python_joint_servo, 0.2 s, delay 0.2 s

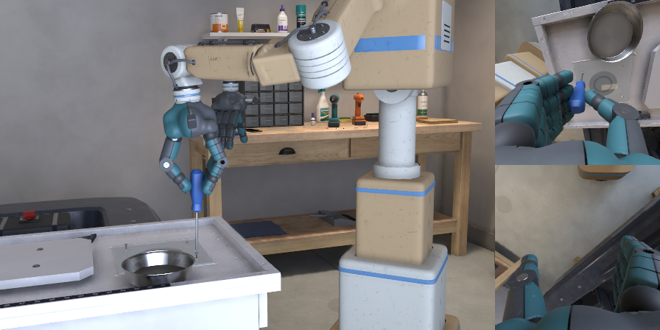R joints 51 12 46 14 -95 -84, 661 -242 187, 0 0 -100, 0 100 0, 156, tips 0 -96 181, 43 93 184, 14 93 184, -14 93 184, -43 93 184. L joints -6 57 105 61 -95 -132, 341 487 186, -5 -7 -100, 80 60 -8, 19, tips 0 27 179, 43 -18 184, 14 -18 183, -14 -19 184, -43 -18 183. Torso joints 687. Camera -326 1503 415, 46 -87 -16, -89 -47 -2
right.servo_j([0.882, 0.207, 0.806, 0.240, -1.661, -1.474])
right.gripper.move(0.156)
right.move_thumb(0.000, -0.096, 0.181)
right.move_index(0.043, 0.093, 0.184)
right.move_middle(0.014, 0.093, 0.184)
right.move_ring(-0.014, 0.093, 0.184)
right.move_little(-0.043, 0.093, 0.184)
left.servo_j([-0.096, 0.992, 1.831, 1.063, -1.657, -2.301])
left.gripper.move(0.019)
left.move_thumb(0.000, 0.027, 0.179)
left.move_index(0.043, -0.018, 0.184)
left.move_middle(0.014, -0.018, 0.183)
left.move_ring(-0.014, -0.019, 0.184)
left.move_little(-0.043, -0.018, 0.183)
torso.move(0.687)

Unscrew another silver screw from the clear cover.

right.servo_j([0.882, 0.207, 0.805, 0.240, -1.661, -1.474])
left.servo_j([-0.071, 0.959, 1.823, 1.001, -1.715, -2.853])
left.gripper.move(0.005)
left.move_thumb(0.000, 0.006, 0.171)
left.move_index(0.043, -0.009, 0.180)
left.move_middle(0.014, -0.009, 0.180)
left.move_ring(-0.014, -0.009, 0.180)
left.move_little(-0.043, -0.009, 0.180)
